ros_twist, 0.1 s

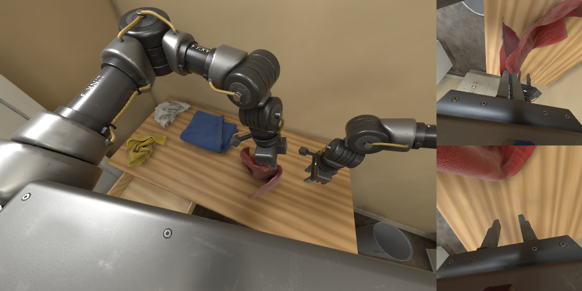R 433 -308 952, 7 -1 -100, 98 -17 7, 39. L 360 -113 1118, -7 -41 -91, 99 -16 0, 4. Base. Head 12 56. Camera 120 14 1535, 55 12 -83, 21 -98 0

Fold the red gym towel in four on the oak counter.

right_twist: {linear: {x: 0.000, y: 0.000, z: 0.000}, angular: {x: 0.00, y: 0.00, z: 0.00}}
right_gripper: {position: 0.039}
left_twist: {linear: {x: 0.000, y: 0.000, z: 0.000}, angular: {x: 0.00, y: 0.00, z: 0.00}}
left_gripper: {position: 0.000}
cmd_vel: {linear: {x: 0.000, y: 0.000}, angular: {z: 0.00}}
head: {pan: 0.00, tilt: 0.00}
